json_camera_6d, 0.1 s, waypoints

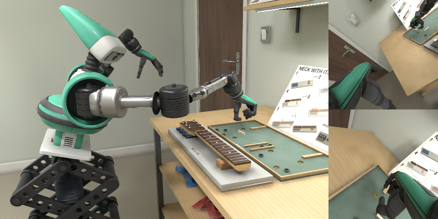R 342 49 1318, 5 97 25, 87 -17 47, 14, tips 17 26 107, 17 68 108, 6 43 74, -10 40 66, -22 39 60. L -73 -173 1542, 5 97 25, -96 11 -24, 96, tips 15 12 123, 21 -106 124, 4 -106 125, -13 -107 122, -28 -104 102. Base. Camera 432, -5 -97 -25
{"right": {"position": [0.342, 0.049, 1.318], "rotation": [-0.498, -0.188, 0.846, 0.865, -0.165, 0.473], "gripper": 0.014, "thumb": [0.017, 0.026, 0.107], "index": [0.017, 0.068, 0.108], "middle": [0.006, 0.043, 0.074], "ring": [-0.010, 0.040, 0.066], "little": [-0.022, 0.039, 0.060]}, "left": {"position": [-0.073, -0.173, 1.542], "rotation": [0.259, 0.229, -0.938, -0.965, 0.107, -0.240], "gripper": 0.096, "thumb": [0.015, 0.012, 0.123], "index": [0.021, -0.106, 0.124], "middle": [0.004, -0.106, 0.125], "ring": [-0.013, -0.107, 0.122], "little": [-0.028, -0.104, 0.102]}, "base": [0.000, 0.000, 0.000]}

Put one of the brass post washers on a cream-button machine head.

{"right": {"position": [0.345, 0.075, 1.324], "rotation": [-0.570, -0.173, 0.803, 0.820, -0.180, 0.543], "gripper": 0.014, "thumb": [0.017, 0.027, 0.107], "index": [0.017, 0.068, 0.108], "middle": [0.006, 0.043, 0.074], "ring": [-0.010, 0.040, 0.066], "little": [-0.021, 0.039, 0.060]}, "left": {"position": [-0.073, -0.173, 1.542], "rotation": [0.258, 0.226, -0.939, -0.965, 0.106, -0.239], "gripper": 0.096, "thumb": [0.015, 0.012, 0.123], "index": [0.021, -0.106, 0.124], "middle": [0.004, -0.106, 0.125], "ring": [-0.013, -0.107, 0.122], "little": [-0.028, -0.104, 0.102]}, "base": [0.000, 0.000, 0.001]}
